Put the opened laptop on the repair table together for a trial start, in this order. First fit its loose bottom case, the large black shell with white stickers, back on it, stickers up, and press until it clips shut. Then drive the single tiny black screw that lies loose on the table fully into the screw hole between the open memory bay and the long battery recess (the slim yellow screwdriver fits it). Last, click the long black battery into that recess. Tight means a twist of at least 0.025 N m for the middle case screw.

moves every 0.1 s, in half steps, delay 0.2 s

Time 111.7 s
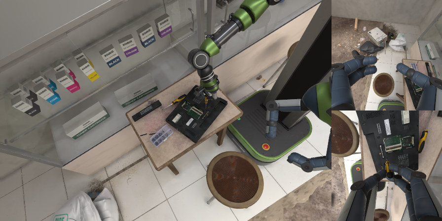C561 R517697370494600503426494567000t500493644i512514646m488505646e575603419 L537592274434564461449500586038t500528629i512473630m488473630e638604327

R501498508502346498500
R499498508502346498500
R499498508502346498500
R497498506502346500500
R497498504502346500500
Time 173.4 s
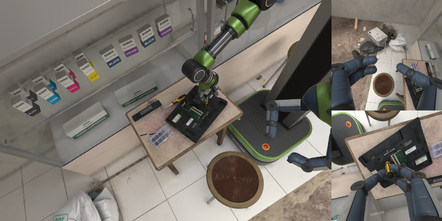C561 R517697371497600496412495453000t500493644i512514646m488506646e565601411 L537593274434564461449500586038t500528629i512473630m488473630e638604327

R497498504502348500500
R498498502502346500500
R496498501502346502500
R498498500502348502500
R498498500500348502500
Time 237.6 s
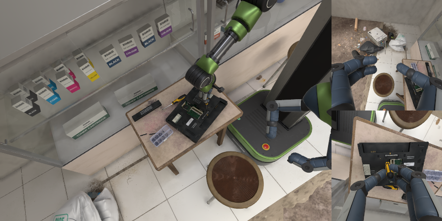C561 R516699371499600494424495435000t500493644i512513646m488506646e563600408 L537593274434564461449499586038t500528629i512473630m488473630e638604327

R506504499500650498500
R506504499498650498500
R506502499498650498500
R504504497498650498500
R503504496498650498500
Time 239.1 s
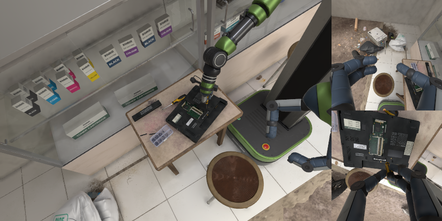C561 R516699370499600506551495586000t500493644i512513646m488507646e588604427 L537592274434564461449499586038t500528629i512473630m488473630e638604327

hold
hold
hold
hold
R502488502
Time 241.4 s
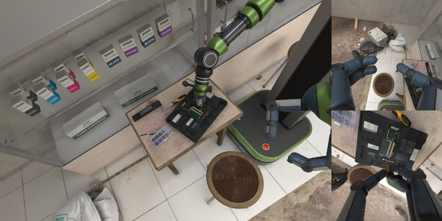C561 R508693364497600505533496594001t500492645i512514646m488506646e581604423 L537593274434564461449499586038t500528629i512473630m488473630e638604327

L502512502e498516498
R502498502 L502514502e496520497
Re505520505 L502516500e498520498
Re505522505 L502520500e498522498
Re507526505 L502524502e498526500
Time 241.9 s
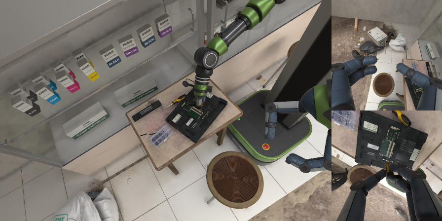C561 R508693364497600505533497594001t500492645i512514646m488506646e582606423 L537595274434564461449499586038t500528629i512473630m488473630e638606327

Re507530505 L502528502e498530500
Re507532505 L502530502e498532500
Re507534505 L502532502e498534500
Re507536505 L502534500e498536500
Re507540505 L502538500e498540500
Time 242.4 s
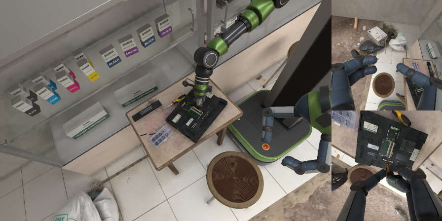C561 R508693364497600505533497594001t500492645i512514646m488506646e584611424 L537600274434564461449500586038t500528629i512473630m488473630e638611327

Re507542505 L504540501e498542500
R500498500e505546505 L502544502e498546500
Re505548505 L502546502e498548500
Re506550503 L502548502e498550500
Re506550503 L502548502e498550500
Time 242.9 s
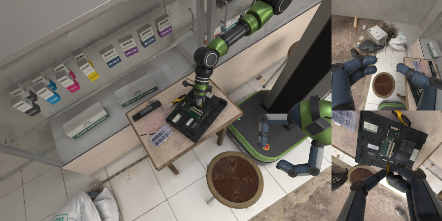C561 R508693364497600504533497594001t500492645i512514646m488506646e586622426 L537609274434564461449499586038t500528629i512473630m488473630e638621327

Re504552503 L502550500e500552500
Re502552502 L502552500e500552500
Re502554500 L502556500e500554500
Re500554500 L502556502e500554500
Re500554500 L502558502e502554502
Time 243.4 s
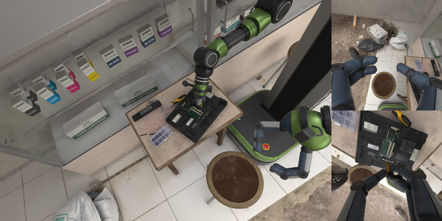C561 R508693364497600505533497594001t500492645i512514646m488506646e587632426 L537620274434564461449499586038t500528629i512473630m488473630e638632328

Re498554498 L502558502e502554502
Re496554497 L502560502e502554502
Re496554497 L502558500e502554502
Re495554495 L502554500e500554500
Re493554495 L502554500e500554500
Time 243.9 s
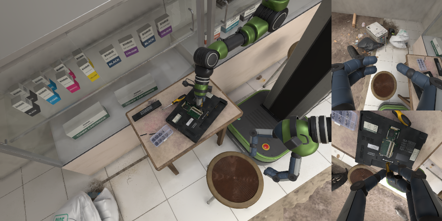C561 R508693364497600504533497594001t500492645i512514646m488506646e587641426 L537631274434564461449499586038t500528629i512473630m488473630e639641328

Re493554495 L502552502e498554500
Re491554495 L502554502e500554500
Re489554492 L502552502e498554500
Re489554492 L502552502e498554500
Re487554492 L502552500e500554500
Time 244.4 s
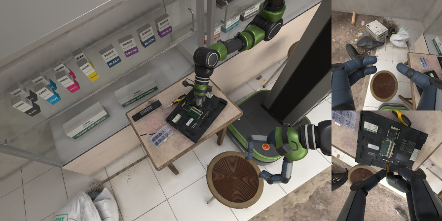C561 R508693364497600504533497594001t500492645i512514646m488506646e585654425 L537643274434564461449499586038t500528629i512473630m488473630e639654328

Re485554490 L502552500e498554500
Re483554490 L502552500e498554500
Re483554488 L502552502e498554500
Re482554487 L502552502e498554500
Re482554487 L502554502e500554500
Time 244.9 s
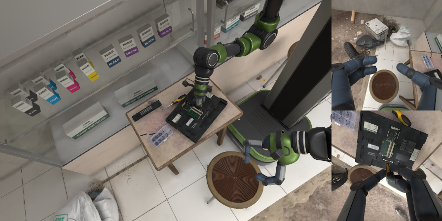C561 R508693364497600504533497594001t500492645i512514646m488506646e583663424 L537653274434564461449499586038t500528629i512473630m488473630e639663328

Re480552485 L502554500e500554500
Re478552485 L502552500e498554498
Re478552485 L502550500e498554498
Re476552483 L502550502e498554498
Re474550482 L502550502e498554498
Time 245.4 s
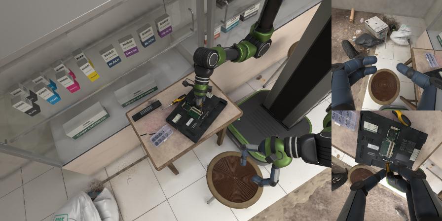C561 R508693364497600504533497594001t500492645i512514646m488506646e580674421 L537665274434564461449500586038t500528629i512473630m488473630e639674328

Re474550482 L502548502e498554498
Re472550480 L502546500e496554497
Re470548480 L502544500e495554495
Re470546480 L502542500e495552495
Re474540482 L502540500e496546497
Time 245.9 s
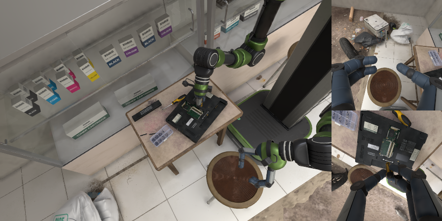C561 R508693364497600504533497594001t500492645i512514646m488506646e575684418 L537675274434564461449500586038t500528629i512473630m488473630e639685328

Re476534483 L502538500e498540498
Re478530485 L502536502e498536500
Re480528485 L502532502e498534500
Re482526487 L500530502e498530500
Re483522488 L500526500e498528498
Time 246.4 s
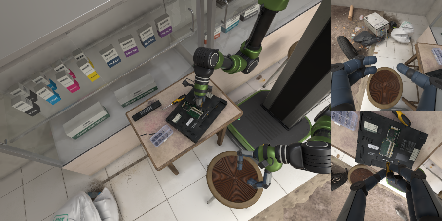C561 R508693364497600504533497594001t500492645i512514646m488506646e568694414 L537684274434564461449499586038t500528629i512473630m488473630e638696327

Rt500506497e485520490 L502524500e498524500
L502520500e500522500
L502516502e500518500
R502502502 L502514502e500514500
L502510502e500512500
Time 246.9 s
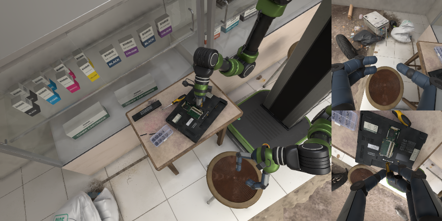C561 R508693364497600504533497594000t500493644i512514646m488506646e566697412 L537689274434564461449499586038t500528629i512473630m488473630e638700327

L502508500
hold
hold
hold
R499496496496498503500 L489496509505498495500t500498500i500501500m500501500
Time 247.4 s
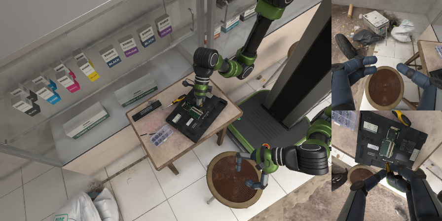C561 R508693364497600505533497594000t500492644i512514646m488506646e564699411 L537691274434564461449499586038t500528629i512473630m488473630e638702327

R493494489491496509500 L477492519512496487500t500498499
R488492484486496512500 L460486529521492481500t500495498i500504499m500504499
R485492480484494516500 L451482536528488473500t500498499i500501500m500501500
R481490475479492519500 L442480541530486470500t500495498i500503499m500503499
R479488473477492521500 L440478542533486468500t500502501i500499501m500499501
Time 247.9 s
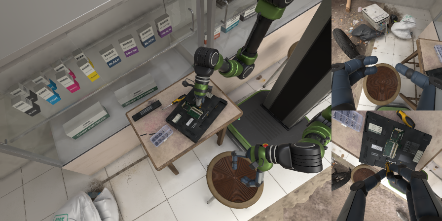C561 R506692361492600498531504595000t500492644i512514646m488506646e566699412 L532690278442574465445496584032t500524628i512476630m488476630e630701322

R480488471475490521500 L438478544533486468500
R480488471473490523500 L438478544535486466500t500503502
R478488469473490523500 L438478544535486466500
R478488471473490523500 L438478544535486466500
R478488469475492523500 L438478544535486468500
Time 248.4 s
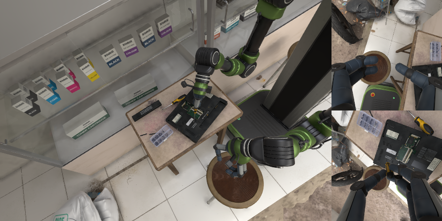C561 R502690355479596482523522595000t500492644i512514646m488506645e569700415 L521687286462590478436492577034t500526629i512475631m488475631e613696315

R480488471475492523500 L438478544533486468500
R480488469475490523500 L438478542533486468500
R478488471473490523500 L438480542533486468500
R478490471473490523500 L438480542535486468500
R478488471473490523500 L438480544535486468500
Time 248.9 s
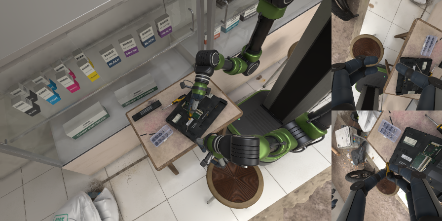C561 R496687348466587464511542590000t500493644i512514646m488506645e574701418 L508683295486599498427491568034t500526630i512475631m488475631e592685310

R478488469473490523500 L438480542535486468500
R478488469475492523500 L438482542533486468500
R478488469475492523500 L438482542533486468500
R478490471475492521500 L440482544533484468500
R479492473477492519500 L439486550532484470500
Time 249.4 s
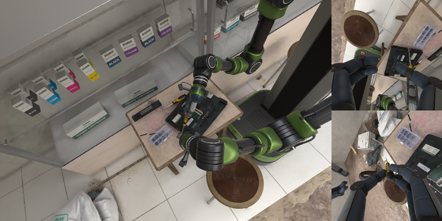C561 R491685341456571445496560580000t500493644i512514646m488506645e578702421 L494679305511596524418495557034t500526630i512475631m488475631e574668307

R481492475479492517500 L439492560530486474500
R485492478482492516500 L446502571521490483500
R488492482484494514500 L456512575511494491500
R492494485486494512500 L469516568504498497500
R493494489489496509500 L478516556
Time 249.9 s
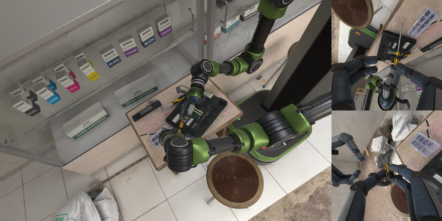C561 R487683336452558434485569571000t500493644i512514646m488506645e579702422 L483678317524587542413500550034t500526630i512475631m488475631e565656307

R497496492493498505500 L487510535
R499496496
hold
hold
hold
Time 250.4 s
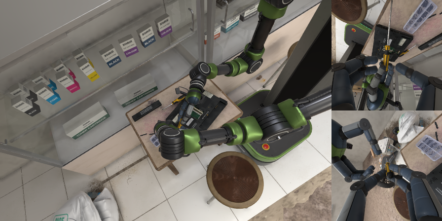C561 R485682334451552430480572567000t500493644i512514646m488506645e579702422 L479681325525587543413501549034t500526630i512475631m488475631e562654312

hold
hold
hold
R504498499
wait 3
L507510507
L511522512
L514534518
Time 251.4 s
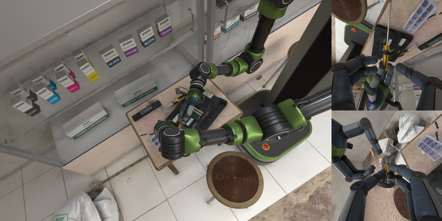C561 R485682334451552430480572567000t500493644i512514646m488506645e579702422 L479681325525587543413500549034t500526630i512475631m488475631e562654312

L513538520
L513536520
L510528515
L509518509
hold
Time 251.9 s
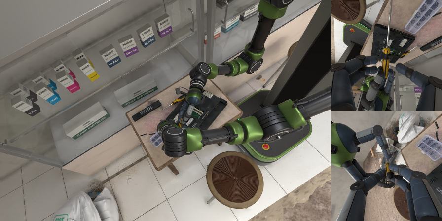C561 R486682334451552430480572567000t500493644i512514646m488506645e579702422 L481687329525587543413500549034t500526630i512475631m488475631e565659314

hold
hold
hold
Lt500495500i500505500m500505500
hold
Lt500495500i500505500m500505500
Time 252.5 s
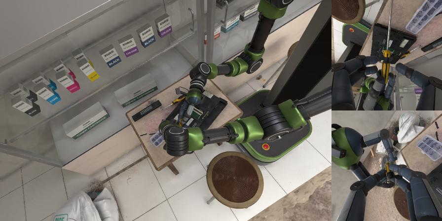C561 R485682334451552430480572567000t500493644i512514646m488506645e579702422 L482689330525587543413500549034t500526630i512475631m488475631e566661315

Lt500495500i500505500m500505500
Lt500495500i500505500m500505500
Lt500495500i500505500m500505500
Lt500495500i500505500m500505500
Lt500495500i500505500m500505500
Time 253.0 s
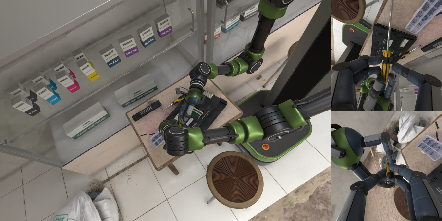C561 R485682334451552430480572567000t500493644i512514646m488506646e579702422 L482689330525587543413500549017t500517630i512483631m488483631e566661315

Lt500495500i500505500m500505500
Lt500499499i500501499m500501499
Rt500507497m500498500 Lt500496497i500503498m500504498
Rt500508496i500489496m500497500 Lt500492494i500506496m500506496
Rt500506497i500491496m500499500 Lt500490494i500508496m500508496
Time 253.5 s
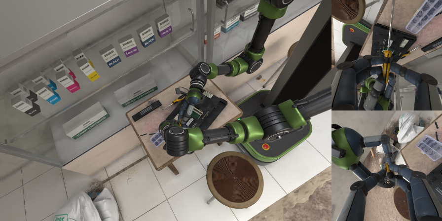C561 R485682334451552430480572567000t500493644i512514646m488507646e579702422 L482689330525587543413500549011t500514630i512486631m488485631e566661314

Rt500507497 Lm500508496
Rt500508497i500490496m500497499 Lm500508496
Rt500509496i500489496
Ri500488496m500496499
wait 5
Rt500504498i500494498m500498499
Rt500501500i500499500m500499500
Rt500498500i500501500m500502500
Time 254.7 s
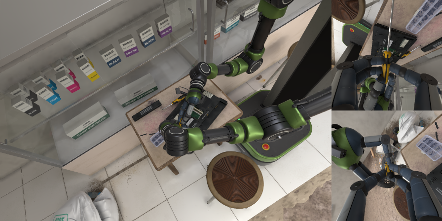C561 R486682334451552430480572567000t500493644i512514646m488507646e579702422 L482690330525587543413500549009t500513629i512487630m488486630e566661315

Rt500497500i500503500m500503500 Lt500493496i500507497
Rt500496500i500504500m500505500 Li500506497m500507497
Rt500491500i500508499m500512500 Lt500495497i500505498m500506498
Rt500485501i500515500m500521501
Rt500487501i500515499m500521500
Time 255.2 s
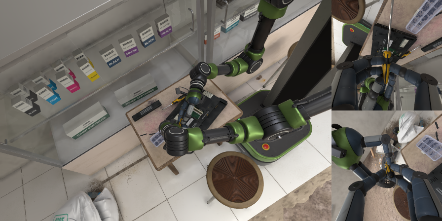C561 R486682334451552430480572567007t500489644i512518647m488509646e579702422 L482690330525587543413500549009t500513629i512487630m488486630e566661315

Rt500491501i500506500m500510500
Ri500498500m500501500
Ri500494500
hold
hold
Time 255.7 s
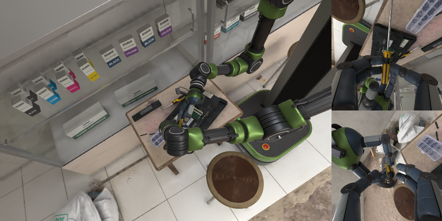C561 R485682334451552430480572567036t500474646i512528646m488526646e579702422 L482690330525587543413500549009t500513628i512487630m488486631e566661315

Rm500499500
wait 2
R510490513t500491500i500508500m500508500
R520480529t500488500i500512500m500512500
R528470550505498505500
R526470564513494510500
R508486562522490517500
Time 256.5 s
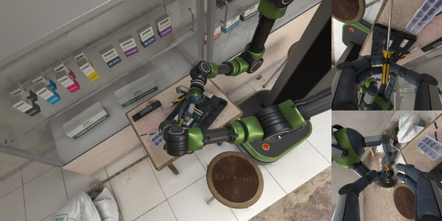C561 R487681336451552430480572567050t500466646i512533646m488533646e581702423 L482690330525587543413500549009t500513628i512487630m488486631e566661315

R487506551531488522500t500499500 L502500500
R470520540537486525500 L498512498497502504500
R465528536539486527500 L494526497493506507500
R465528536539486527500 L490548497486510512500
R465528536539486527500 L484566498480514515500
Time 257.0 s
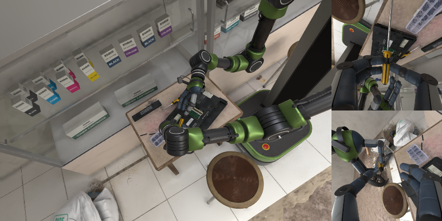C561 R487680347449556435468558575057t500462646i512537646m488537646e579702423 L481690330525587543413500549009t500513628i512487630m488486631e566661315

R465528536539484525500 L480584497473518521500
R463528535539484525500 L478596495471522524500
R461530537541484528500 L477604493468522526500t500494498i500506497m500507496
R459532537539486525500 L477606493468522526500t500493497i500507496m500508495
R442540545536490521500 L476608495468522526500t500492496i500508496
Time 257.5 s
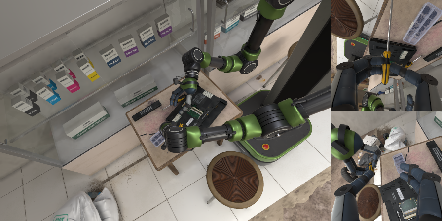C561 R479686354443562446451528583058t500462646i512537646m488537646e572702421 L478704329518594528419498558009t500513628i512487630m488486631e567663318

R420548554528494516500 L476606495469522524500
R403556558519498509500 L480606495473520521500m500508496
R393558560512502502500 L486602496479516517500
R389560560506506497500 L492590497
R389558560505508495500 L498576498493504507500
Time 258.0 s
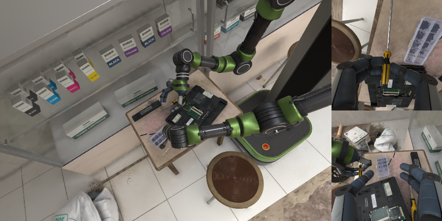C561 R465695364438565456443502582058t500462646i512537646m488537646e564700421 L472727327505600505429500571009t500513629i512487630m488486630e568665322

R391556558505508495500 L500556500t500495498i500506497m500506497
R396554555505506495500 L502540500
R405548550504506497500 L502522500
R417542543503506496500
R435532536 L504500499
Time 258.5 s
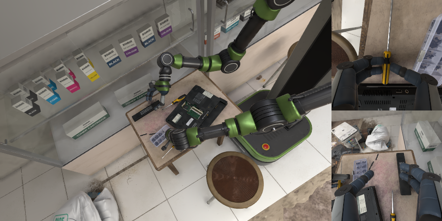C561 R442708376439569461446500584058t500462646i512537646m488537646e549695422 L470742327500600499432501574009t500513629i512487630m488486630e565662323

R452524528502504498500
R472514516 Lt500493497
Lt500492496i500507496m500507496
R496500501 Li500508496m500508496
hold
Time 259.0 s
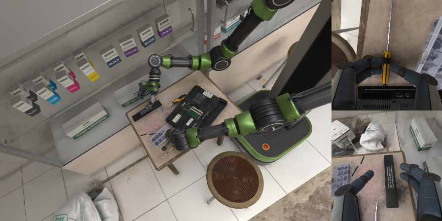C561 R428715383439570463449500586058t500462646i512537646m488537646e539690423 L470744327499600499432500574009t500513629i512487630m488486630e565661323

Lt500492496
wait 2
Lt500496498i500504498m500504498
Lt500500501i500501500m500501500
Lt500502500i500499500m500499500
Lt500503500i500497500m500497500
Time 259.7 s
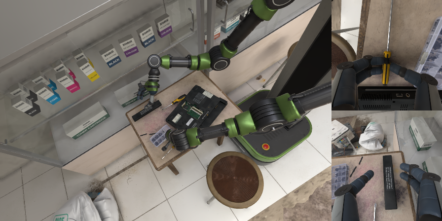C561 R428715384439570464449500586058t500462646i512537646m488537646e538690423 L470744326500600499432500573009t500513629i512487630m488486630e565661323

Lt500504500i500496499m500496499
Lt500507501i500494500m500494500
Lt500508501i500495500
Lt500509501m500498500
Lt500507502i500499500
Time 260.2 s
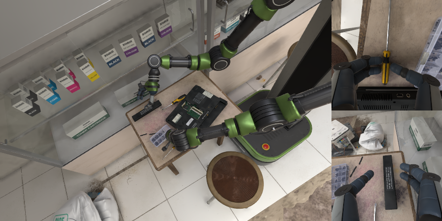C561 R428715384439571464449500586058t500462646i512537646m488537646e538690423 L470744326500600499432500573019t500517628i512482630m488481631e565661323

Lt500505502
Lt500504502
hold
Lt500503502
Lt500502502
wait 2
R487498504 Lt500501502
R472498510
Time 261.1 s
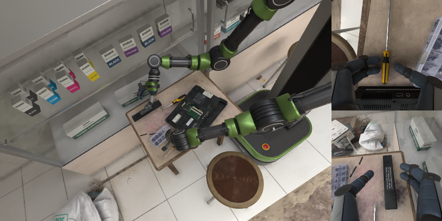C561 R428715384439570464449500586058t500462646i512537646m488537646e538690423 L470743326499600500432500573026t500523629i512480631m488480630e565661323

R460498515
R458498514
R462498513 Lt500501502
R468496510
R481496508
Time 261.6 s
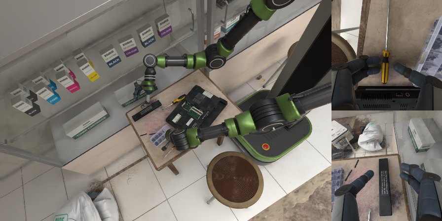C561 R420716386439570464449500586058t500462646i512537646m488537646e532685424 L470743327499600500432500574025t500522630i512480631m488480630e565661323

Lt500501501
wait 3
Lt500501500
R502498498 L506500499
R504502497502500498500 L506480501
R507504493505500495500 L506458499
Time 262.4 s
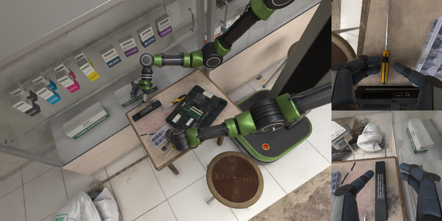C561 R418715387439570464449500586058t500462646i512537646m488537646e529683425 L470743327499600500432500574025t500522630i512480631m488480630e565661323

R511508491505500491500 L515430490497502504500t500499500
R513510490508500487500 L531414476495502507500
R518514486510500483500 L556416455490504513500
R521518483513500482500 L581426434485506518500
R521522483513500478500 L599438421483508524500
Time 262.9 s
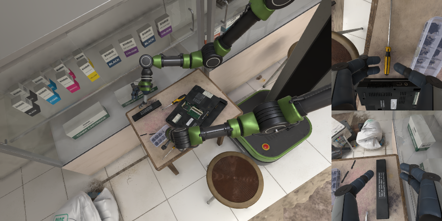C561 R419717386442574466449500586058t500462646i512537646m488537646e529683424 L472735325498600498433500574025t500522630i512480631m488480630e571669323

R521524483513500478500 L606444413480508526500
R518522488515500476500 L609446412480508526500
R515524492515500476500 L607446411478508525500
R511524495515500476500 L607446411478508525500
R508524497515500476500 L607448411478508525500
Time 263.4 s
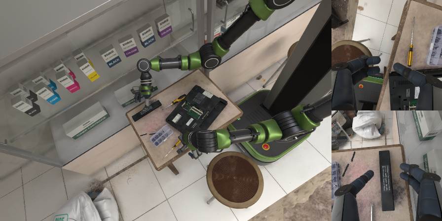C561 R423722383454585473449500586058t500462646i512537646m488537646e525680421 L490721310481597488437498577025t500522630i512480631m488480630e594688321

R508522499515500476500 L607448411480508526500
R508522501513500476500 L607448411480508526500
R506522501513500478500 L607448411478510525500
R506524499513500480500 L605448409478508527500
R506530499510500485500 L603450413478508525500
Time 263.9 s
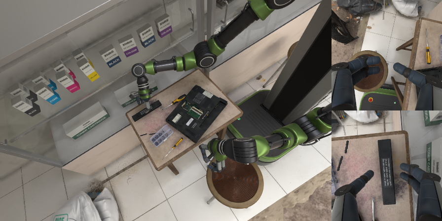C561 R424728383470594482449500586058t500462646i512537646m488537646e518673418 L510710292462589476442497581025t500522630i512480631m488480630e615698320

R506534499505500491500 L598452418481508524500
R504536501503500494500 L586458429483506522500
R502532500 L573464439485506518500
R502526500 L557472453488504515500
R502520500 L541478465490502511500
